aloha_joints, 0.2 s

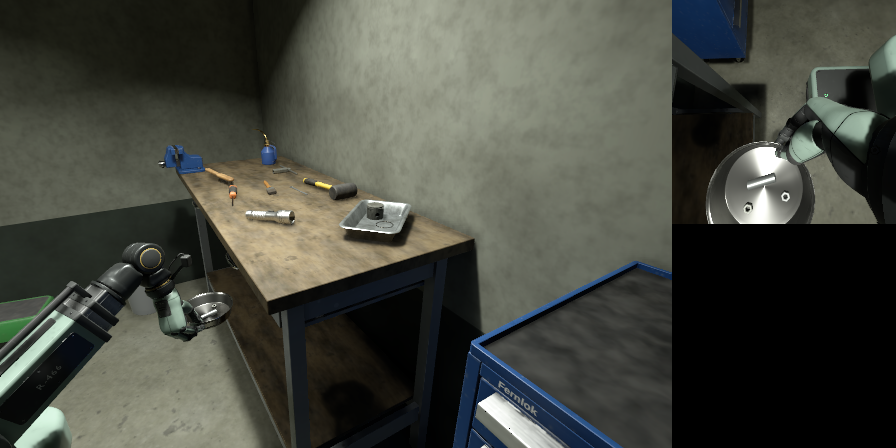R joints -31 116 11 11 -15 -107 150, 460 187 463, 53 40 -75, -29 -75 -60, 0, tips 16 41 124, 23 53 125, 5 54 125, -13 50 122. Torso joints 227. Camera 401 -650 1041, 46 81 -37, 87 -50 -1
[-0.547, 2.029, 0.011, 0.011, -0.255, -1.875, 2.611, 0.00, 0.016, 0.041, 0.124, 0.023, 0.053, 0.125, 0.005, 0.054, 0.125, -0.013, 0.050, 0.122, 0.227]

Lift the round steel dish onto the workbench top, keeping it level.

[-0.555, 2.148, 0.014, 0.014, -0.263, -1.984, 2.589, 0.00, 0.021, 0.071, 0.109, 0.020, 0.041, 0.120, 0.005, 0.044, 0.120, -0.012, 0.048, 0.121, 0.227]
